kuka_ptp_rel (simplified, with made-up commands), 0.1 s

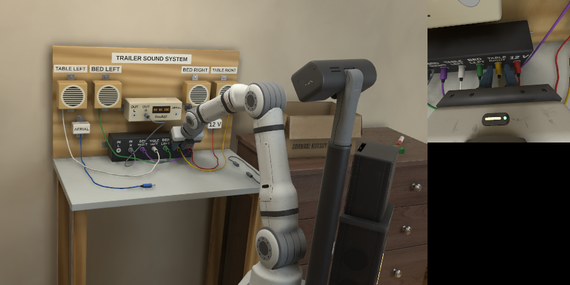R joints 33 16 103 -19 18 24, 586 -374 55, 53 -47 -71, -67 -75 0, 26. Torso joints 255. Base. Camera -257 1293 686, 37 -88 -31, -91 -41 9

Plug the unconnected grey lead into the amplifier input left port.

PTP_REL {A1 -0.14, A2 -1.38, A3 0.70, A4 0.36, A5 0.69, A6 -0.31}
